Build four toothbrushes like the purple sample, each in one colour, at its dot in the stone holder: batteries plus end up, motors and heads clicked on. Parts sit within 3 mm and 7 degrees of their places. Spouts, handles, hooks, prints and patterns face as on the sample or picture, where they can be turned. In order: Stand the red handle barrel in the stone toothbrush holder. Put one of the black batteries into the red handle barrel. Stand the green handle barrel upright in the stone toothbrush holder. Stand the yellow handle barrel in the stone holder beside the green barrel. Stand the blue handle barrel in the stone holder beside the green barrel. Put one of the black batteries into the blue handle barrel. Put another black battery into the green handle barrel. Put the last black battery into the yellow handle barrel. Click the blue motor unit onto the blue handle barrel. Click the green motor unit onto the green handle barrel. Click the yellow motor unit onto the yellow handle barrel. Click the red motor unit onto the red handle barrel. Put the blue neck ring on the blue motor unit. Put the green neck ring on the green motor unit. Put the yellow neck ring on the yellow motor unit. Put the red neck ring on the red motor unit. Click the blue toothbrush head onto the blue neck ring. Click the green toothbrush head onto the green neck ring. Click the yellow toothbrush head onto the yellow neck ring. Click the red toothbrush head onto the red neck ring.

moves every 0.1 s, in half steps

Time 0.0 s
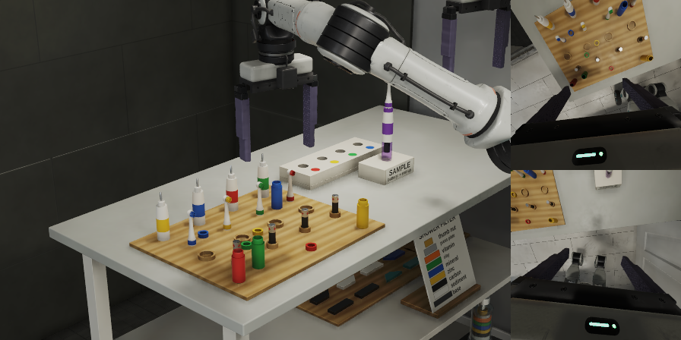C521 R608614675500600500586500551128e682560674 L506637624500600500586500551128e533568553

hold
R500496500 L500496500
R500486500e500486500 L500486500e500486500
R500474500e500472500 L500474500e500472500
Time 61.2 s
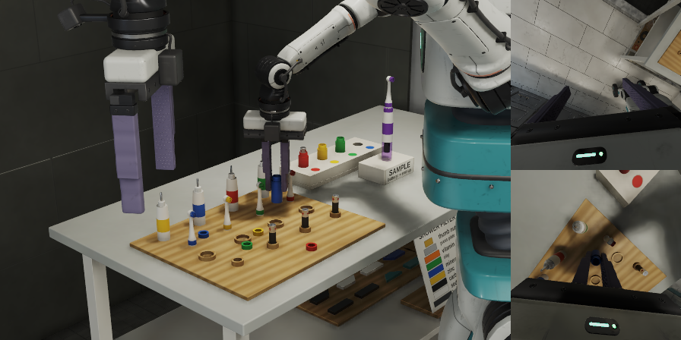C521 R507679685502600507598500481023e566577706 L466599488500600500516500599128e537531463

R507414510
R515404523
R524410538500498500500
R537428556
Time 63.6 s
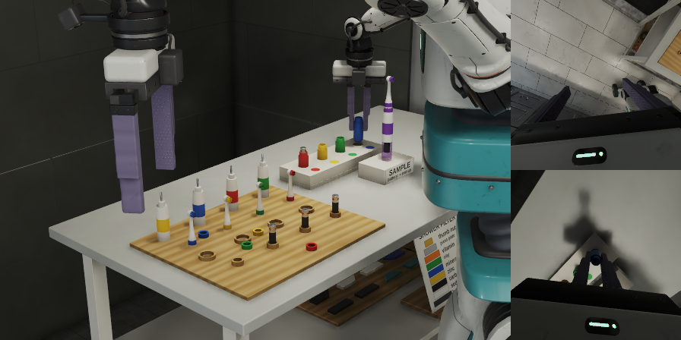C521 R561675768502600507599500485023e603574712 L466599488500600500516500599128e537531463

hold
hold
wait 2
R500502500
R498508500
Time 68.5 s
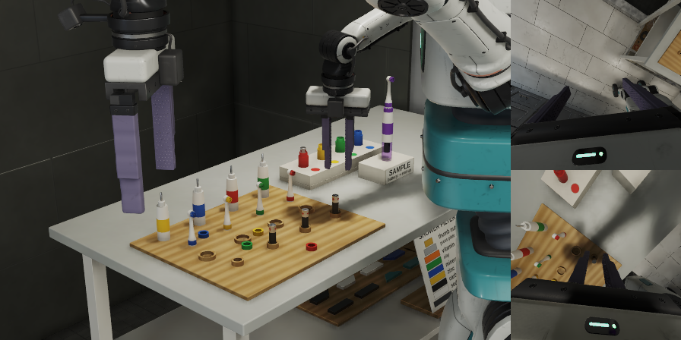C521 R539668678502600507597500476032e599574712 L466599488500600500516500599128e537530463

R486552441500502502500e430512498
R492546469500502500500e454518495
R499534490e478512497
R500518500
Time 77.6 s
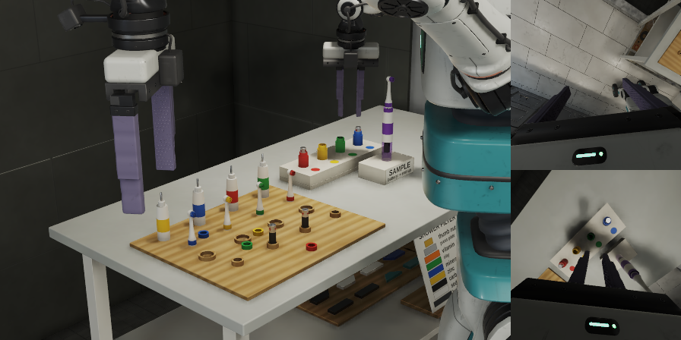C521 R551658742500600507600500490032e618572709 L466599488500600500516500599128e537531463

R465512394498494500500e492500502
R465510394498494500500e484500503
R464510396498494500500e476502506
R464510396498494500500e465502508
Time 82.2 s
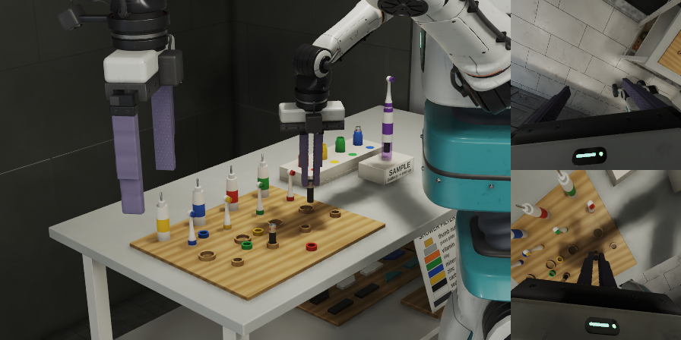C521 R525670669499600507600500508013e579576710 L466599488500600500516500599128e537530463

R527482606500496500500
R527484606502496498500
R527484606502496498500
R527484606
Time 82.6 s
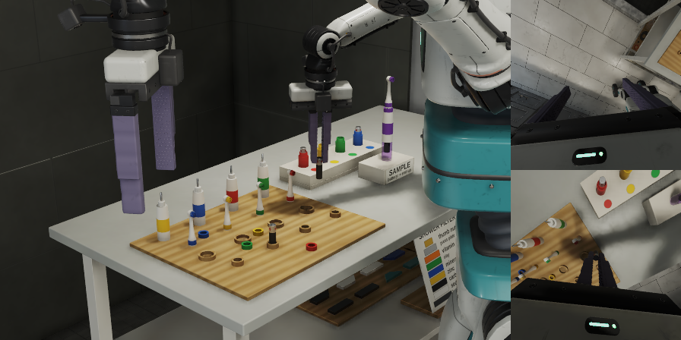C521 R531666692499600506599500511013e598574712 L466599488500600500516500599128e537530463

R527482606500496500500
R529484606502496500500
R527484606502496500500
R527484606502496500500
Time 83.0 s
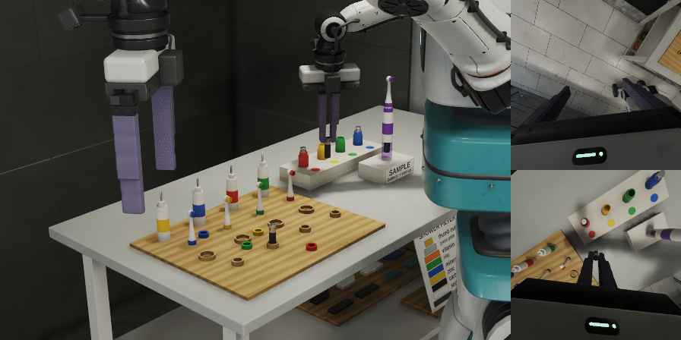C521 R537662716499600506599500513013e610572711 L466599488500600500516500599128e537530463

R527484606502496500500
R530484604
R528486604500496498500
R528490602
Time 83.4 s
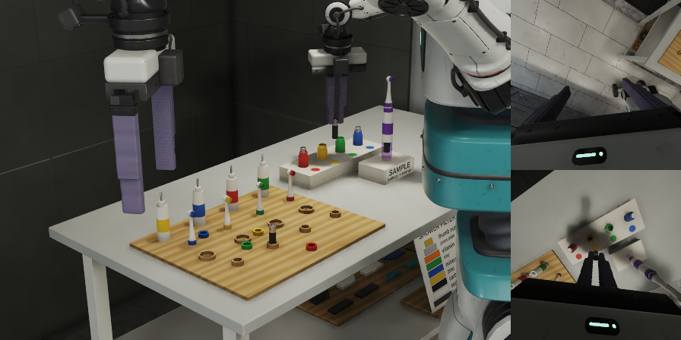C521 R544659739499600506599500516013e613571711 L466599488500600500516500599128e537530463

R524494596502496500500
R519506573
R511520547
R505528522
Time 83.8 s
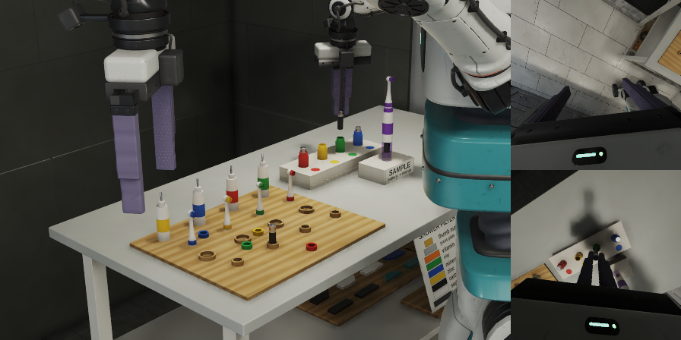C521 R548660755499600506598500517013e609572711 L466599488500600500516500599128e537530463

R502526506
R500516500
hold
hold
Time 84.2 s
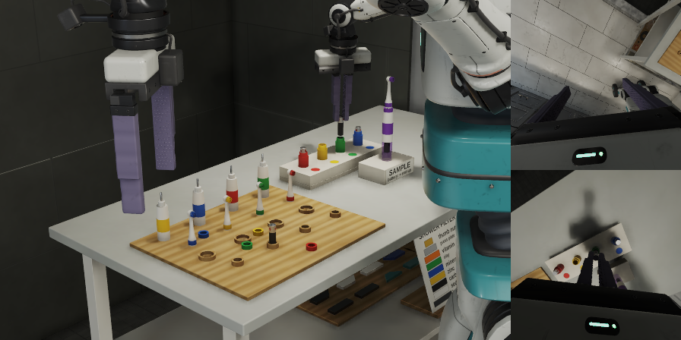C521 R548664756499600507598500518013e608572712 L466599488500600500516500599128e537530463

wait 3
R500504498
R500510498
R500512498
R500510500
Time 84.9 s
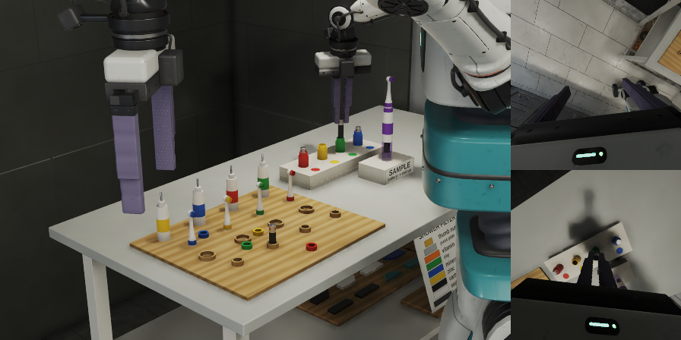C521 R548665755499600507598500518013e607572712 L466599488500600500516500599128e537530463

R500510500
R500512500
R500512500
R500512500
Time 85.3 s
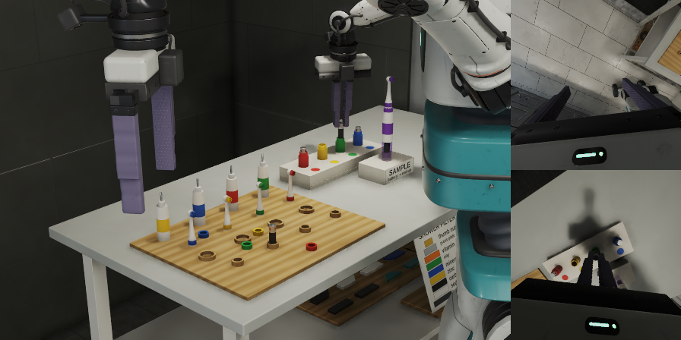C521 R548668755499600507598500517013e607573712 L466599488500600500516500599128e537530463

R500510500
R500510500
R500512500
R500512500
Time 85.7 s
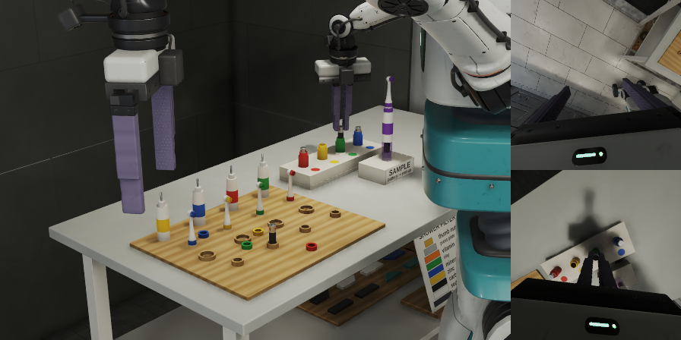C521 R548670755499600507598500518013e606573712 L466599488500600500516500599128e537530463

R500510500
R500510500
R500512500
R500512500
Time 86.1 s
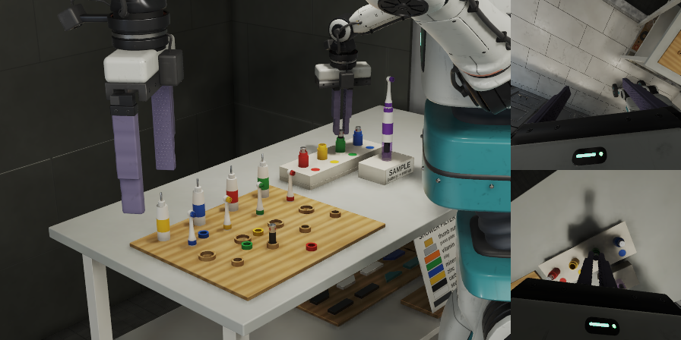C521 R548673755499600507598500517013e604573712 L466599488500600500516500599128e537530463

R500510500
R500508500
hold
R500502500
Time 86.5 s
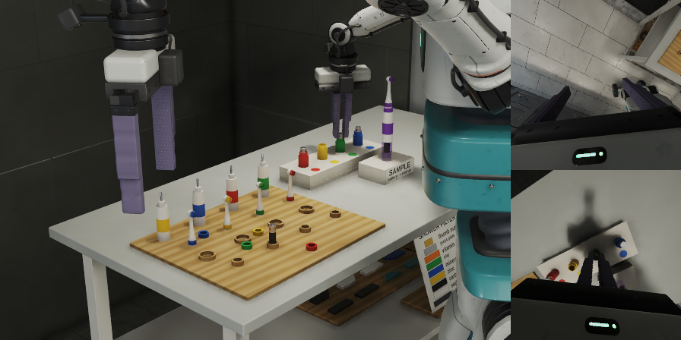C521 R548675755499600507598500518013e604574712 L466599488500600500516500599128e537530463

hold
hold
R500500500500500500519
hold
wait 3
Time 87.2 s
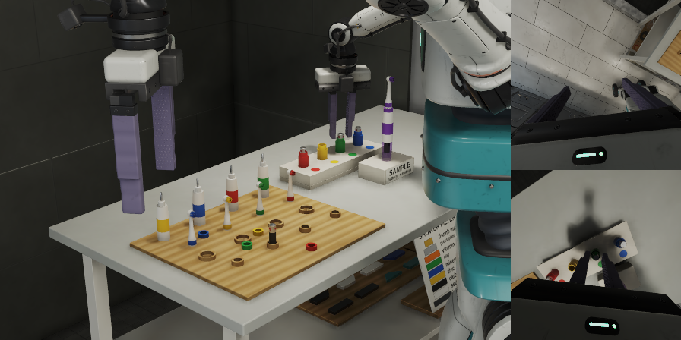C521 R548675755499600507598500518032e604574712 L466599488500600500516500599128e537530463

hold
hold
hold
R500482500
R498462496
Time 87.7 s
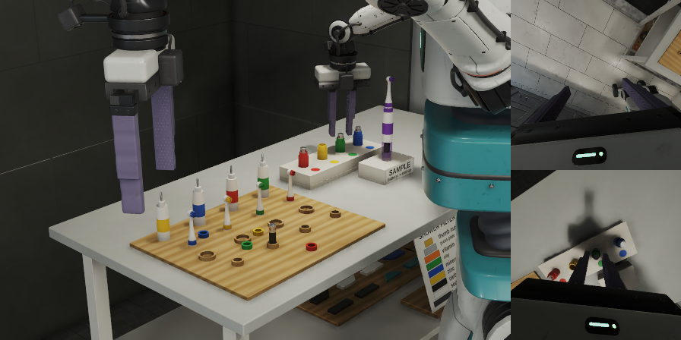C521 R548672755499600507598500517032e604574712 L466599488500600500516500599128e537530463

R493440482
R486426461500498500500
R478438437
R469462414500498500500
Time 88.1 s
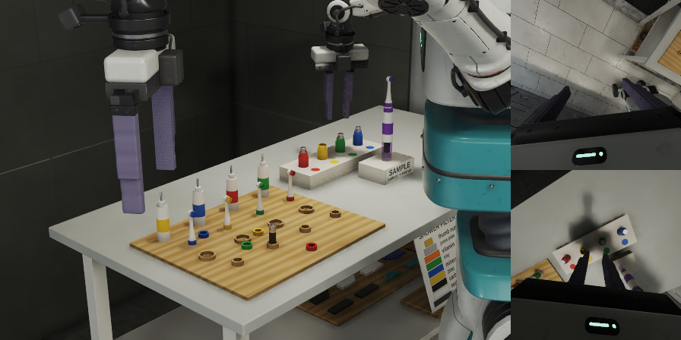C521 R544659745498600507598500519032e611571711 L466599488500600500516500599128e537530463

R464486402498496500500
R462502399
R460510399498498500500
R462514397500496500500
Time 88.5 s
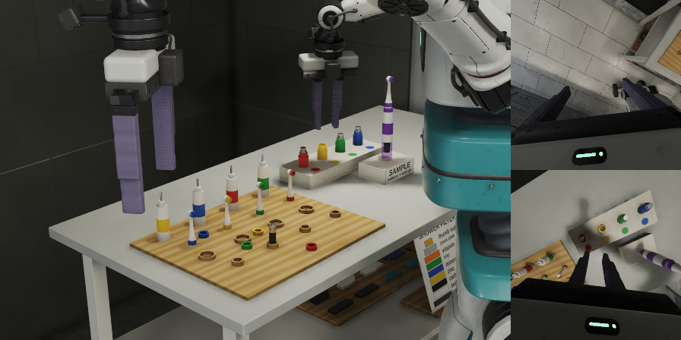C521 R536659723498600507598500521032e610571711 L466599488500600500516500599128e537530463

R462514397
R462512397498496500500
R462512399
R462512399498496500500
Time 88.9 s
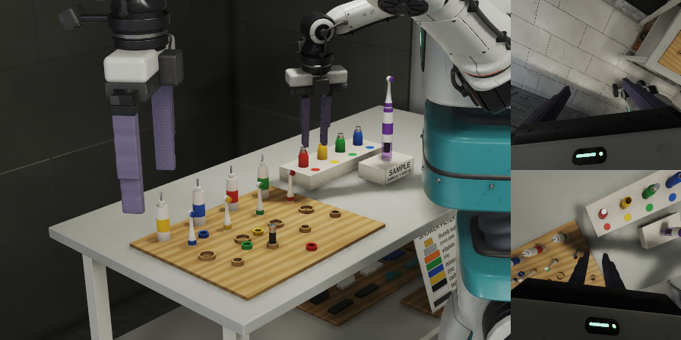C521 R527662700498600507597500523032e601574712 L466599488500600500516500599128e537530463

R462512397e432510500
R464512400500496500500e426510495
R462512401e422512491
R464514400498498500500
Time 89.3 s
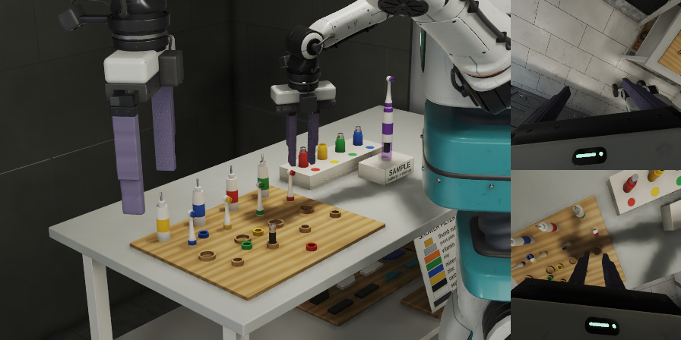C521 R519665678498600507597500526032e585576711 L466599488500600500516500599128e537531463

R462512397498496500500
R462512399
R462512399500498500500
R462512399500496500500
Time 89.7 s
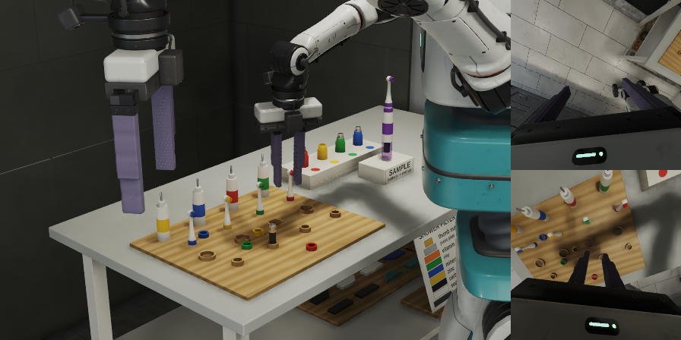C521 R511667656499600507596499528032e565581705 L466599488500600500516500599128e537530463

R464516402
R466518406498498502500e425520447
R473524426e443516454
R481528449
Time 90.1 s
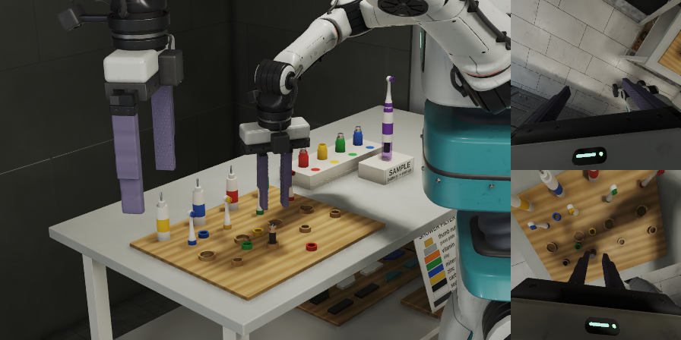C521 R504672638498600507596500529032e548586694 L466599488500600500516500599128e537530463

R492530473
R497528492
R500516500
hold
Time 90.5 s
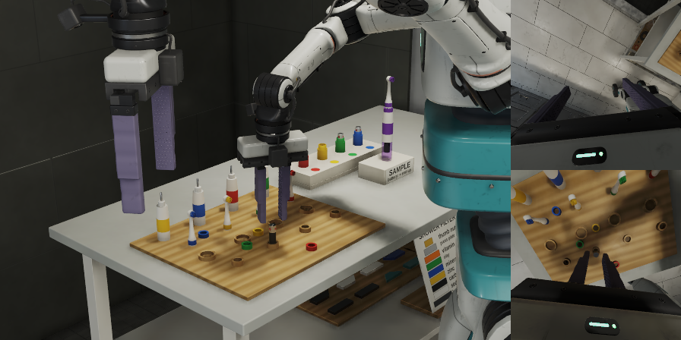C521 R503677636498600507596500529032e546589691 L466599488500600500516500599128e537530463

R500500502
hold
hold
hold
R500512500500498500500
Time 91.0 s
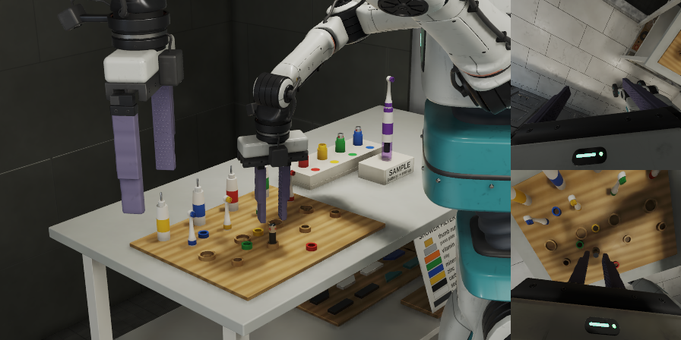C521 R503677636498600507596500529032e546589691 L466599488500600500516500599128e537530463

R500522500
R500524500
R500520500
hold
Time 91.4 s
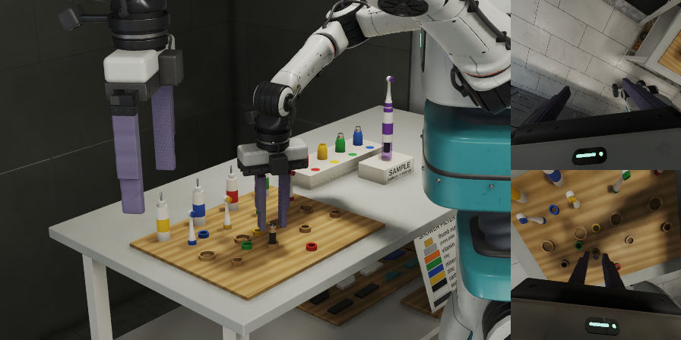C521 R503681636498600507595500530032e546591690 L466599488500600500516500599128e537530463

R500504500
hold
R500500500500500500468
hold
hold
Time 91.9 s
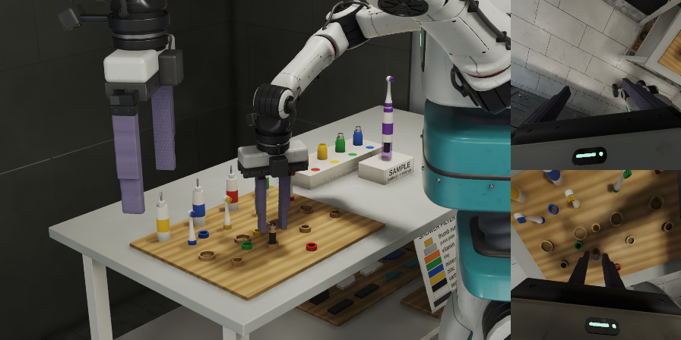C521 R503682636498600507595500530030e546591690 L466599488500600500516500599128e537530463

hold
hold
hold
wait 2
R500484500
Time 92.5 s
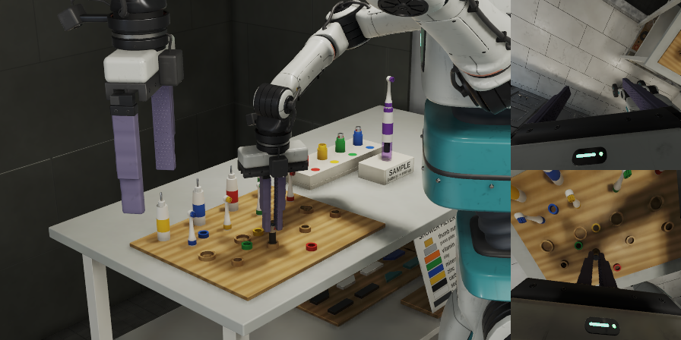C521 R504681636498600507595500530013e546591690 L466599488500600500516500599128e537530463

R502464502
R505440516
R510424535
R516432559
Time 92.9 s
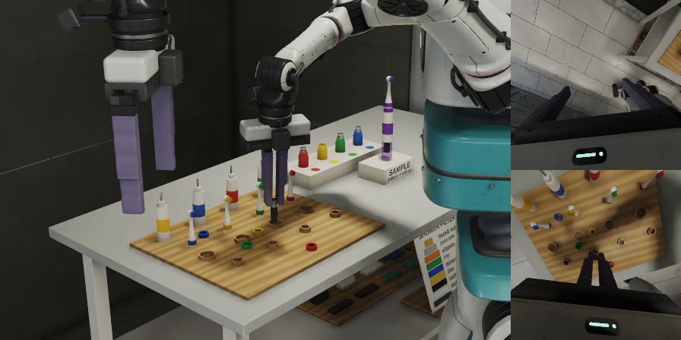C521 R505668641497600506595501530013e549585695 L466599488500600500516500599128e537530463

R525450582
R528468594
R530480600
R530488602
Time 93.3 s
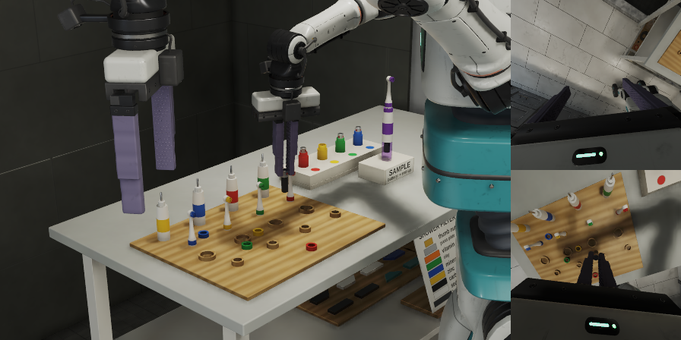C521 R511661662497600506595501530013e566579706 L466599488500600500516500599128e537530463

R530490600
R530490600
R530488602
R530488602
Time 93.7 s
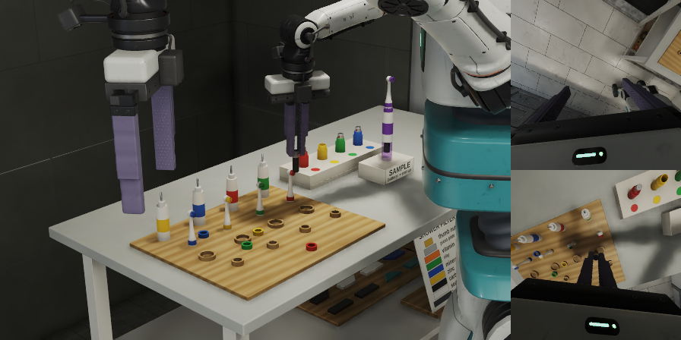C521 R518659684498600506595501530013e584576711 L466599488500600500516500599128e537530463

R530490602
R530490602
R530488600
R528488600
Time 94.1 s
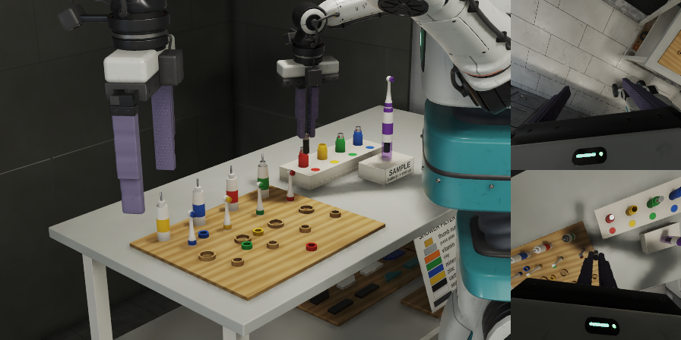C521 R524656706498600506595500530013e598573712 L466599488500600500516500599128e537530463

R528488600
R530490602
R530492602
R530498600
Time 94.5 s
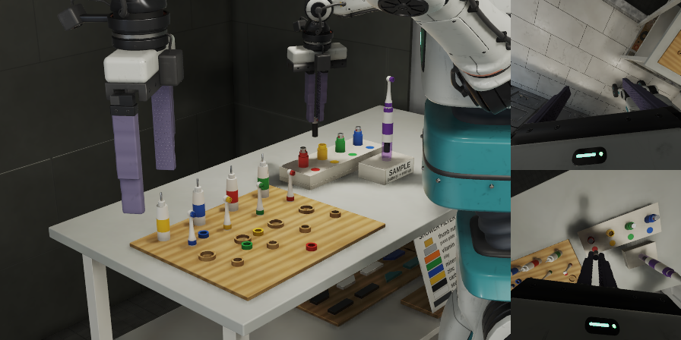C521 R531654729498600506595501530013e605572712 L466599488500600500516500599128e537530463

R528508596
R521526573
R513542547
R507542522
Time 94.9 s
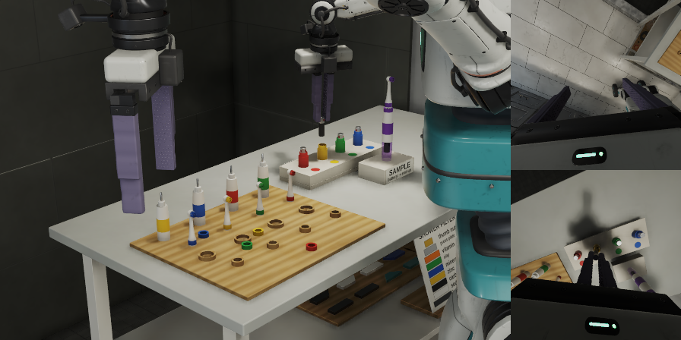C521 R535661743498600506595500530013e604572712 L466599488500600500516500599128e537530463

R502530506
R500516500
hold
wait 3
R502500500
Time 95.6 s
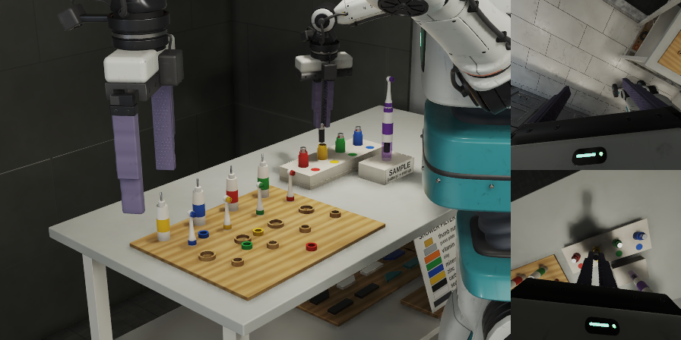C521 R535664743498600506595500530013e603573712 L466599488500600500516500599128e537530463

R504504500
R506510498
R504512498
R500510500
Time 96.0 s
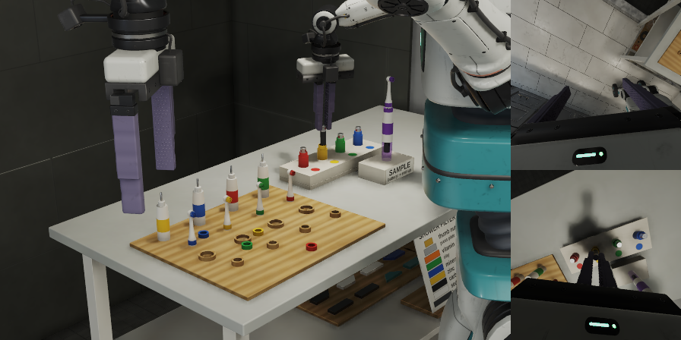C521 R536666743498600507595500530013e603573712 L466599488500600500516500599128e537530463

R498510500
R500514500
R500520500
R500524500
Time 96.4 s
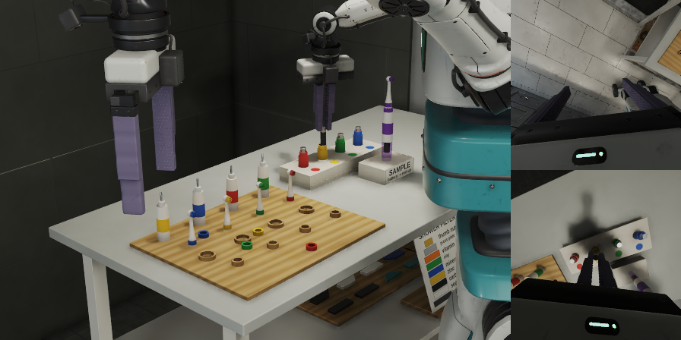C521 R536666743498600507595500530013e603573712 L466599488500600500516500599128e537530463

R500502500
R500502500
hold
hold
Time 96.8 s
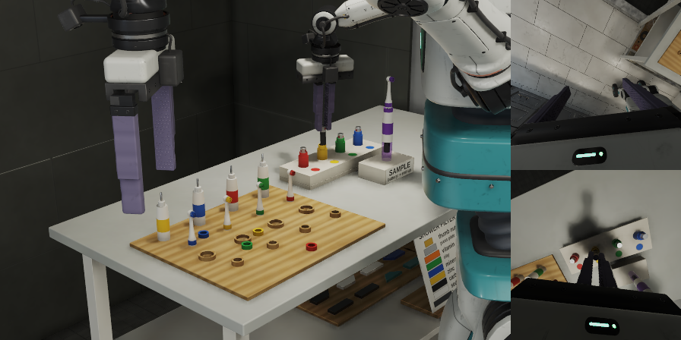C521 R536666743498600506595500530013e603573712 L466599488500600500516500599128e537531463

hold
hold
R500496500
R500490500
R500490500
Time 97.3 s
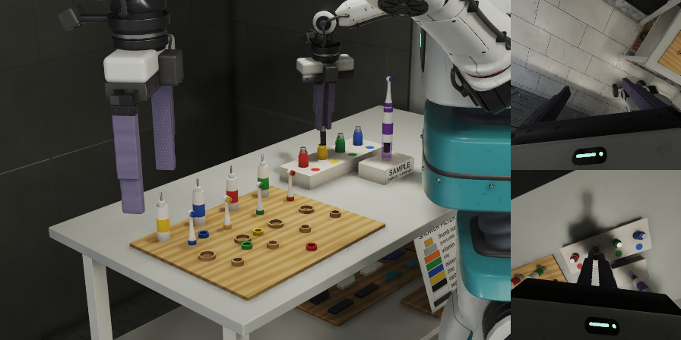C521 R536665743498600506595500530013e603573712 L466599488500600500516500599128e537530463

hold
R498498500
hold
hold
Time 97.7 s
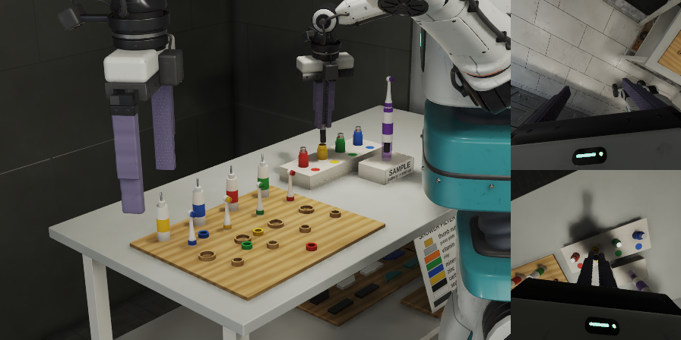C521 R536664743498600506595500530013e604573712 L466599488500600500516500599128e537530463

hold
R500502500
R500504500
R500508500
R498510500
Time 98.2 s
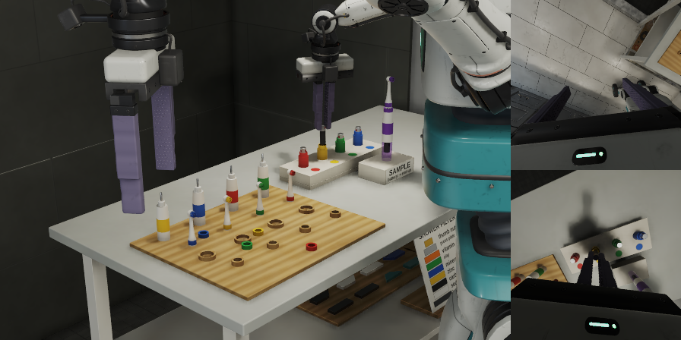C521 R536665743498600506595500530013e603573712 L466599488500600500516500599128e537530463

R500512500
R500512500
R500512500
R500512498
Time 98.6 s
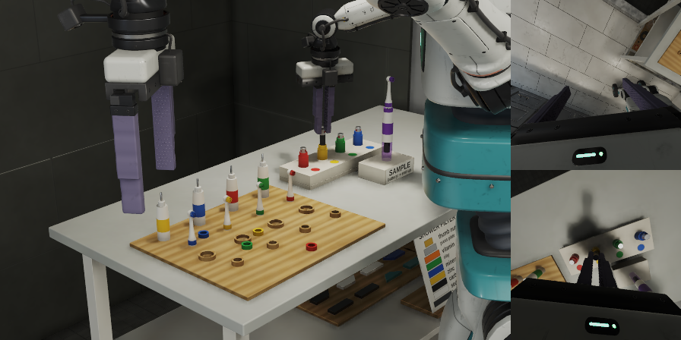C521 R536668743498600506595500530013e602574712 L466599488500600500516500599128e537530463

R500510498
R500510500
R500512500
R500512500
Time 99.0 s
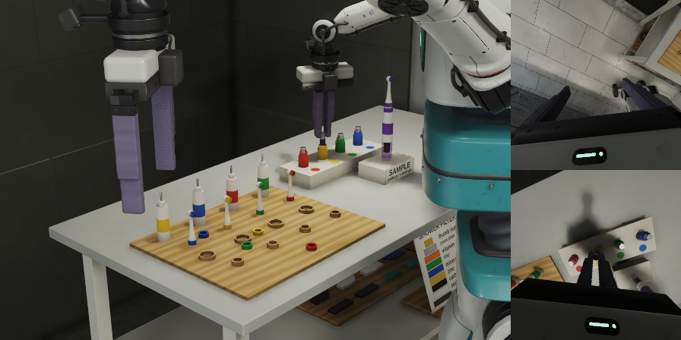C521 R536670743498600506595500530013e602574712 L466599488500600500516500599128e537530463

R500510500
R500510500
R500512500
R500512500
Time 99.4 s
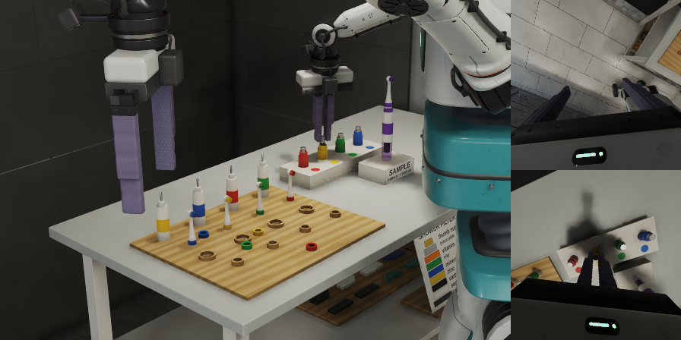C521 R536673743498600506595500530013e601575712 L466599488500600500516500599128e537530463

R500512500
R500510500
R500508500
hold
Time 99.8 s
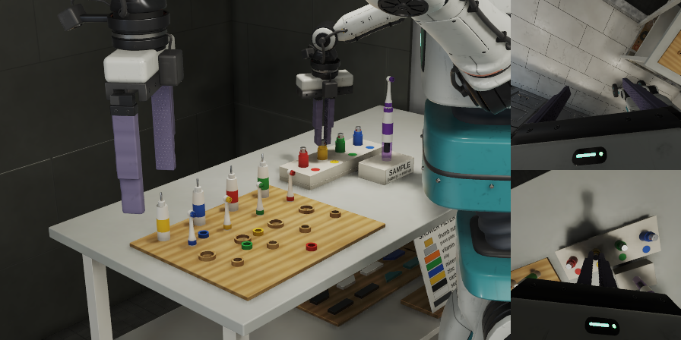C521 R536675743498600506595500530013e600575712 L466599488500600500516500599128e537530463

hold
hold
R500500500500498500519
hold
R500500500500500500500
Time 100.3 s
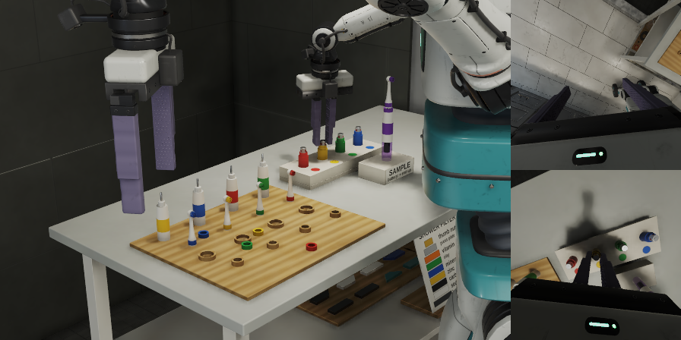C521 R536675743498600506595500531031e600575712 L466599488500600500516500599128e537530463

hold
hold
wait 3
R500484500500500500512
R494468494
